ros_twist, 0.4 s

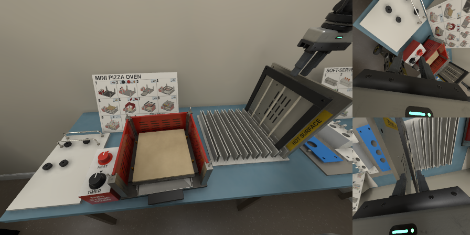R 466 -493 1191, 9 0 -100, 6 100 0, 28. L 323 415 1135, 31 -40 -86, 48 -72 50, 43. Base. Head -8 42. Camera 123 -12 1345, 74 -10 -67, -14 -99 0

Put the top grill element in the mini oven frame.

right_twist: {linear: {x: 0.005, y: 0.002, z: -0.061}, angular: {x: -0.02, y: 0.00, z: 0.00}}
right_gripper: {position: 0.028}
left_twist: {linear: {x: 0.000, y: 0.000, z: 0.000}, angular: {x: 0.00, y: 0.00, z: 0.00}}
left_gripper: {position: 0.043}
cmd_vel: {linear: {x: 0.000, y: 0.000}, angular: {z: 0.000}}
head: {pan: 0.00, tilt: 0.00}
